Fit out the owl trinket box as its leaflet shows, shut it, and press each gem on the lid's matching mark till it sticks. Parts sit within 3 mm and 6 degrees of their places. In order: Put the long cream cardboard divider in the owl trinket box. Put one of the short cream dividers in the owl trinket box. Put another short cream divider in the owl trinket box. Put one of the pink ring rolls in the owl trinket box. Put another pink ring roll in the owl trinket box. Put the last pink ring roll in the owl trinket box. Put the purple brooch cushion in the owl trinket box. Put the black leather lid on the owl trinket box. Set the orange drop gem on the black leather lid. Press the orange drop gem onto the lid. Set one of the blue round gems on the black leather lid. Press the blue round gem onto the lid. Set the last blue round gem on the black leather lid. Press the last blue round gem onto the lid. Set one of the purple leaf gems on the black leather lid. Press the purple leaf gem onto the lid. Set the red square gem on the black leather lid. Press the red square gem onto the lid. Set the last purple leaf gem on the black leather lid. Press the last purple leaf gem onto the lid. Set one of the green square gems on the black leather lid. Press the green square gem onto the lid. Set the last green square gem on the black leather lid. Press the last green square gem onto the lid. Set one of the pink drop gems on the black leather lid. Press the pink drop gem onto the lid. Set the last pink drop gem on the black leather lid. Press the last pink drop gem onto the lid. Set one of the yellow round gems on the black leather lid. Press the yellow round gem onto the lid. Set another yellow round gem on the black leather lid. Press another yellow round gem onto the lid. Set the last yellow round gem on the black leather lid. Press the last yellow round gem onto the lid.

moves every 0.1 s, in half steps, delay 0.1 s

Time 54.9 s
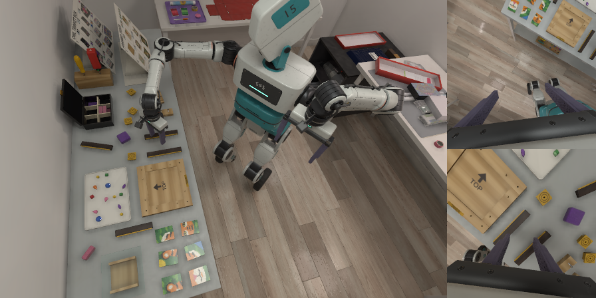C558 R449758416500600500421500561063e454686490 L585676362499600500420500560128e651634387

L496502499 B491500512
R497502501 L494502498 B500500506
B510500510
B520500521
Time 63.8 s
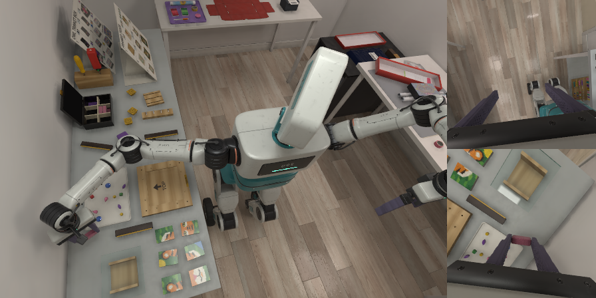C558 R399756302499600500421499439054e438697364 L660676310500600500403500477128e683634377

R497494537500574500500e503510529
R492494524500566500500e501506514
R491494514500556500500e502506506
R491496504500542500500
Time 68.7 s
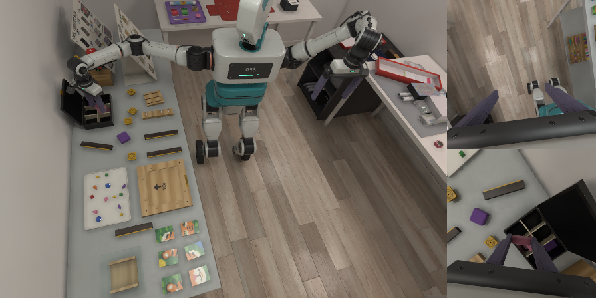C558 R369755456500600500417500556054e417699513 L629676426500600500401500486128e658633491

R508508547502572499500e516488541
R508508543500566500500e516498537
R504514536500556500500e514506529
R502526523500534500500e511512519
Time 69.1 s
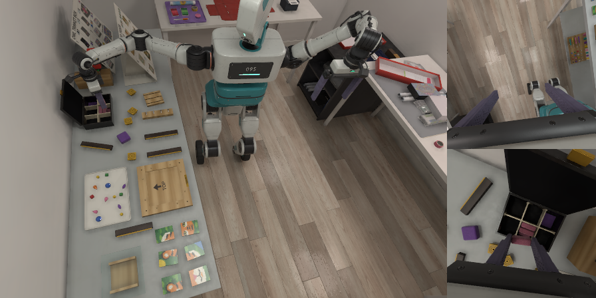C558 R370756466500600500458500591054e420699522 L630676426500600500401500486128e659633491

R503532510501514497500
R501520502
hold
R500500500499500503500
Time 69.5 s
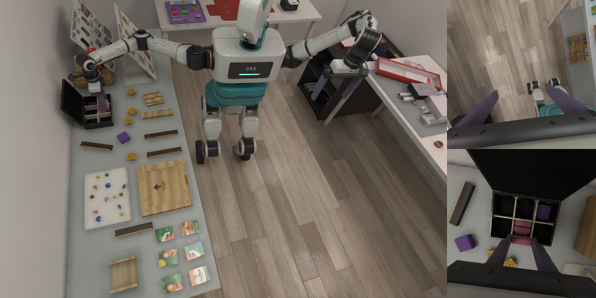C558 R371762469501600500473500596054e421700524 L629676426500600500401500486128e659633491

hold
hold
R500512500
R500524500
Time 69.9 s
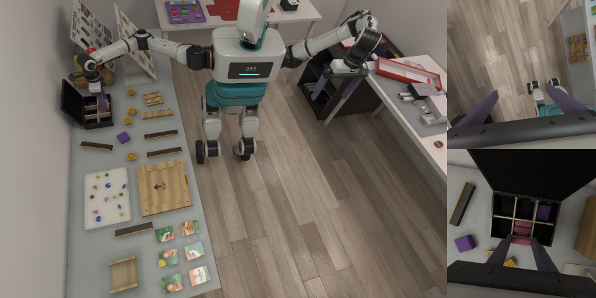C558 R371762469500600500473500596054e422700524 L630676426500600500401500486128e659633491

R500526500
R500526500
R500524500
R500520500
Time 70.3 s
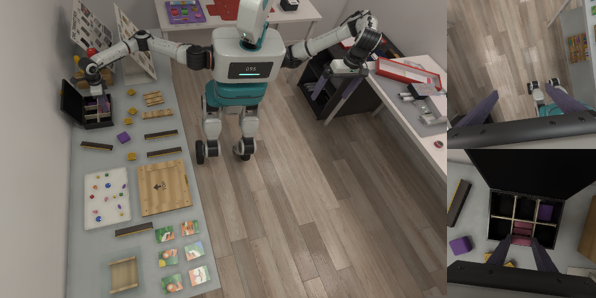C558 R371767469500600500473500596054e422701524 L629676426500600500401500486128e659633491

R500512500
hold
hold
hold
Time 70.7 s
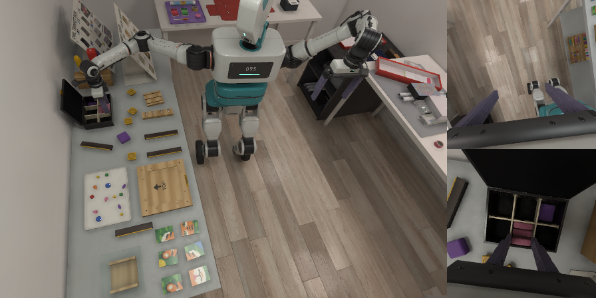C558 R371770469500600500473500596054e422702524 L630676426500600500401500486128e659633491

R500500500500500500515
R500500500500500500509
hold
hold
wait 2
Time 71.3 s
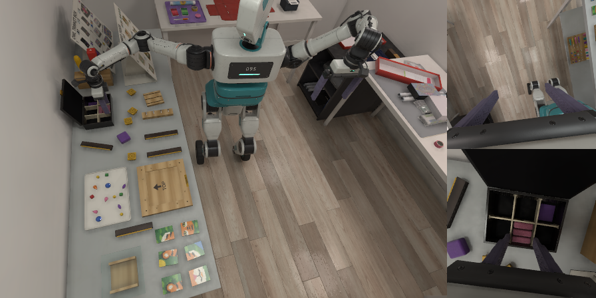C558 R371770469500600500473500596063e422702524 L629676426500600500401500486128e659633491

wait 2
R500476500
R504456494e496492497
R527458464500490500500e491496487
R552470434500478500500e487494478
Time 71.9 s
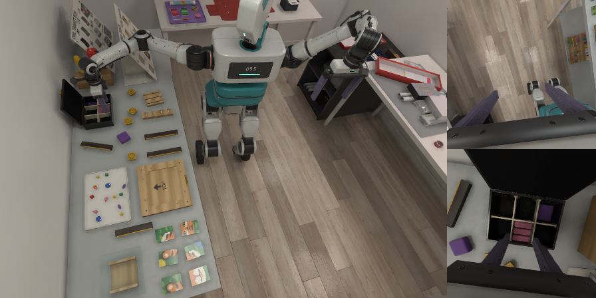C558 R371765469500600500473500596063e422701524 L630676426500600500401500486128e658633491

R569484413502472499500e485496469
R577496407501470497500e481500456
R579500401499468498500
R578502404499470498500
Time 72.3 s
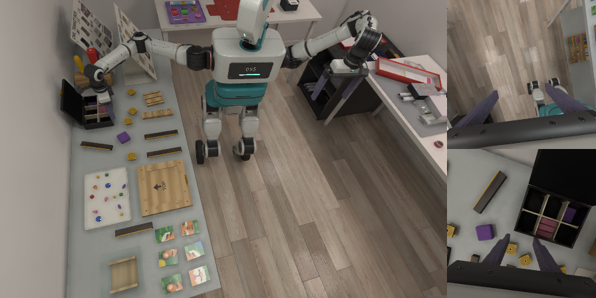C558 R385761451500600501455499589063e419700518 L629676426500600500401500486128e658633491

R573504413499472498500
R561508424499476498500e484494445
R537522453500484500500e491502464
R515532481
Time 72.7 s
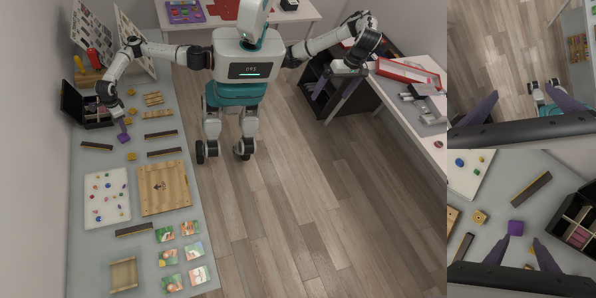C558 R401762432500600501437500578063e414698505 L630676426500600500401500486128e658633491

R503524496
hold
hold
hold
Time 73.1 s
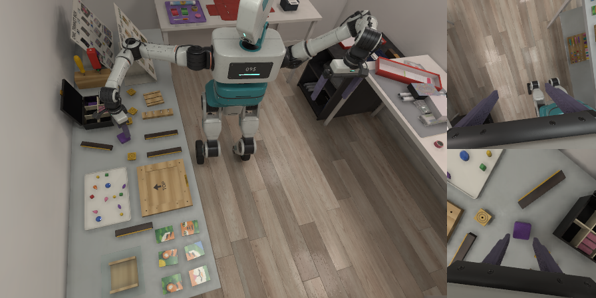C558 R403767430500600501435499576063e414698503 L629676426500600500401500486128e658633491

R489516492499500498503
R481534485
R485540487
R493536495498500501500
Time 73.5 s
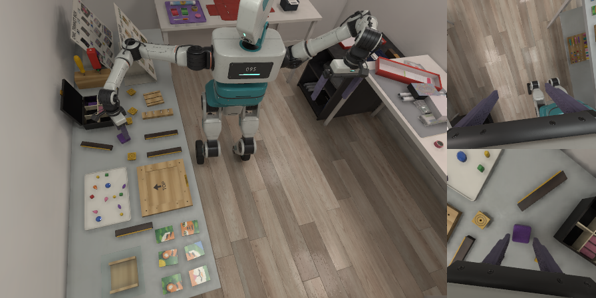C558 R401770428501600501435500576063e414698501 L630676426500600500401500486128e658633491

R498522496
hold
hold
hold
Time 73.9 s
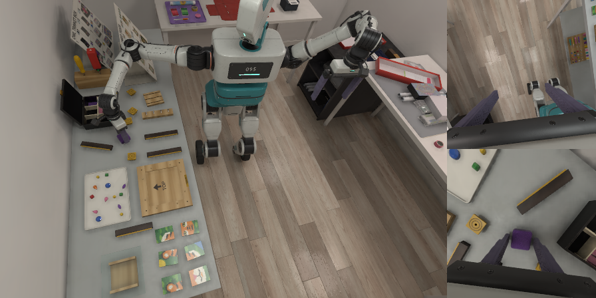C558 R400775427501600500435501576066e413697500 L629676426500600500401500486128e658633491

hold
hold
R500500500500500500481
hold
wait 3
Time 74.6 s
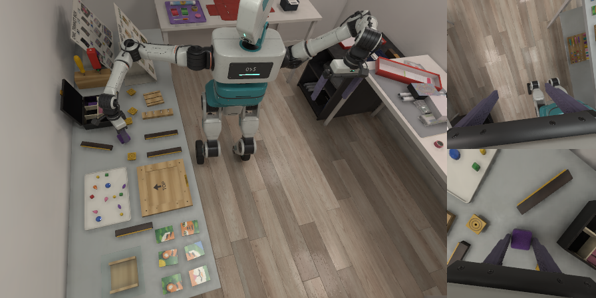C558 R400775427501600500435501576054e413697500 L629676426500600500401500486128e658633491

hold
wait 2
R500476500
R499448503e502506508
R486422513500504500500e503506514
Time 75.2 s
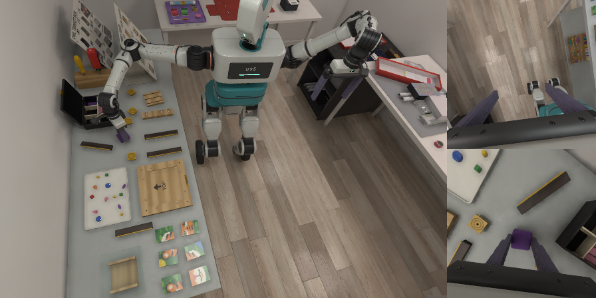C558 R400772427501600500435501576053e413697501 L629676426500600500401500486128e658633491

R469414528500508500500e503506516
R445440556502514499500
R421472579502518499500
R408492590502520499500
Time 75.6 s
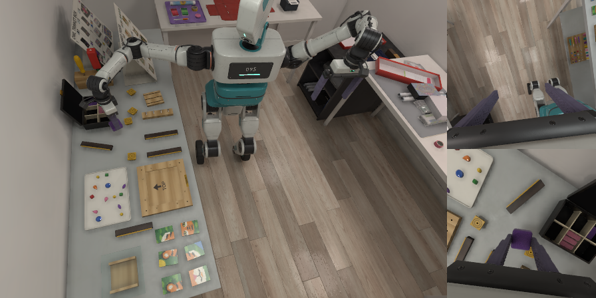C558 R391757436501600499441501581053e414699506 L630676426500600500401500486128e658633491

R408500590501522502500e510504535
R408502590502522504500e508504525
R406500590501522502500e506500517
R406500590501522502500e500492504
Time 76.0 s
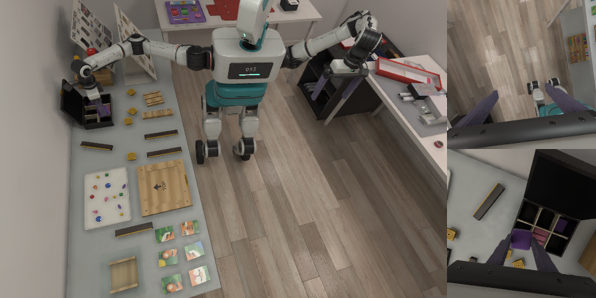C558 R370756456501600500455501589053e417699513 L630676426500600500401500486128e658634491

R408502590502522504500e498494496
R414502584502520504500
R424508573501518502500
R450522544502512504500
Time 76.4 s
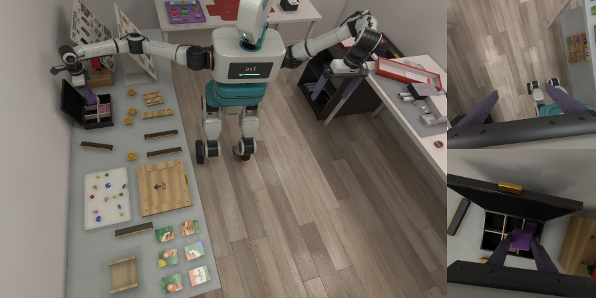C558 R351757475502600499470501595053e416698512 L629676426500600500401500486128e658633491

R477532518
R493524504
R498508501
hold
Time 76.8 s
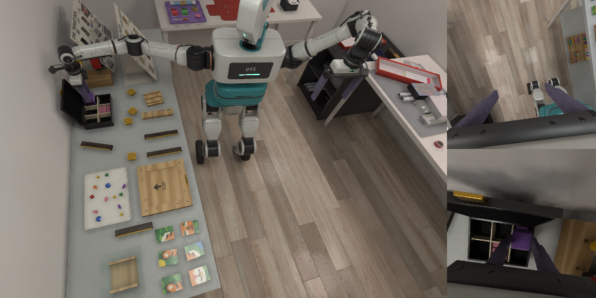C558 R347762479500600500474500596053e415698509 L629676426500600500401500486128e658633491

hold
R500514500
R497526499
R497530499
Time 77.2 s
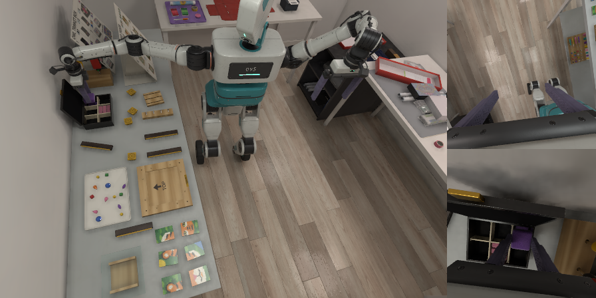C558 R347764479500600500474500596053e415698510 L630676426500600500401500486128e658633491

R501526497
R502514499
R500504500
hold
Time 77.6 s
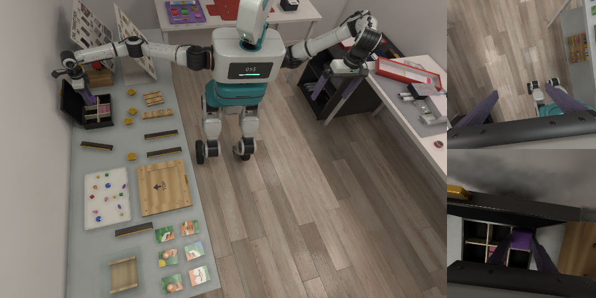C558 R347768479500600500474500596053e415700509 L629676426500600500401500486128e658633491

hold
hold
hold
R500500500500500500514
R500500500500500500510
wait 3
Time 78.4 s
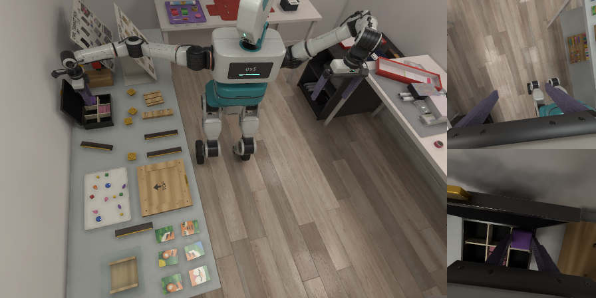C558 R346768479500600500474500596064e415700509 L629676426500600500401500486128e658633491

hold
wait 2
R500476500
R502452499500494500500e499486503
R508442494501468502500e503486512
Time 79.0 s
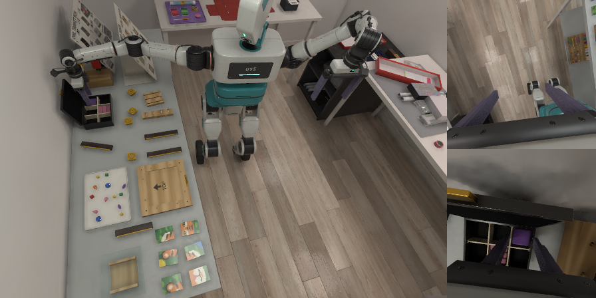C558 R346765479500600500473500596063e415699509 L629676426500600500401500486128e658633491

R515444490500438504500e508488525
R518448487501424506500e510488529
R517454485502420508500e504486522
R512458483502418508500e503486516
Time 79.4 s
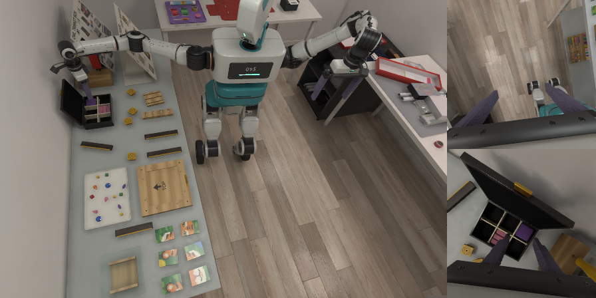C558 R350753476496600499433497574063e417696514 L630676426500600500401500486128e658633491

R509458482504420507500e503484510
R505460482504420507500e504486507
R501464484504420507500e499486503
R497466484506420508500e501486497
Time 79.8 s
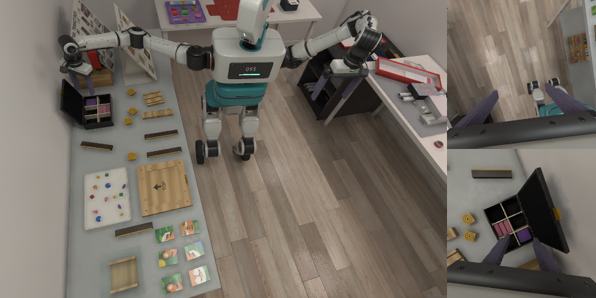C558 R351743473490599497403491521063e418693517 L629676426500600500401500486128e658633491

R493468481509420509500e499488494
R489470481510420511500e495486489
R484472481510420511500e497486490
R481474480510420511500e496488487
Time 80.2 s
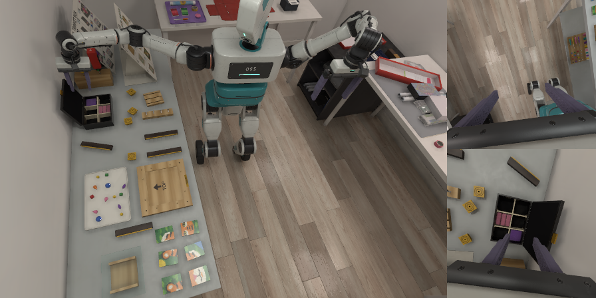C558 R349736469485599496410484460063e417690516 L629676426500600500401500486128e658633491

R480478481512420510500e493486481
R473480482514420511500e494486478
R471480481515420513500e493486477
R465482479516420514500e495490476
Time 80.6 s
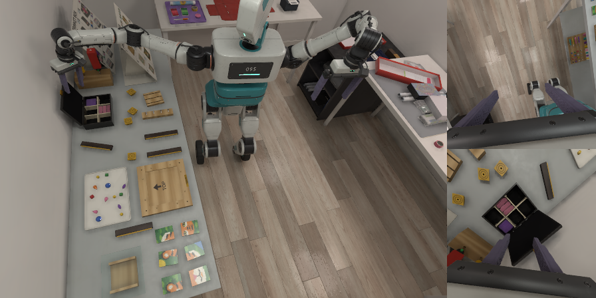C558 R344731464480598494451485414063e416687512 L630676426500600500401500486128e658633491

R463484480516422514500e493492472
R462488481517428512500
R463490484514436511500
R471494487512452510500
